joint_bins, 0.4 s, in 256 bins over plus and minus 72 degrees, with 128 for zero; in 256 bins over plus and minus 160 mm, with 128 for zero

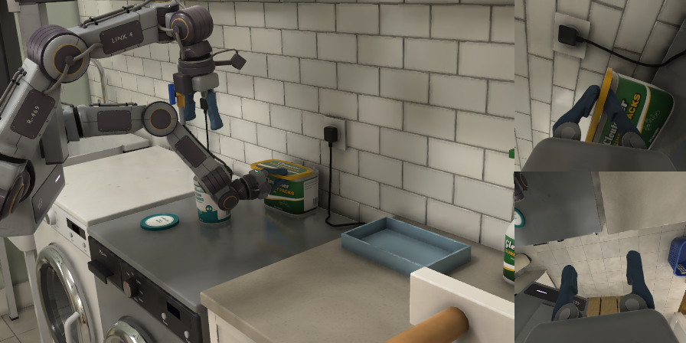R joints 152 -7 33 60 71 -84 105, 413 -94 404, 3 10 -99, 59 -80 -7, 72. L joints 94 11 10 67 30 69 105, 607 358 128, 92 38 12, 10 7 -99, 3. Torso joints 516. Base. Camera 441 -1309 678, 6 95 -30, 100 -8 -6

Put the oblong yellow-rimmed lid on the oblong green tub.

128 128 128 128 128 128 128 255 128 128 128 128 128 128 128 137 128 128 128 128
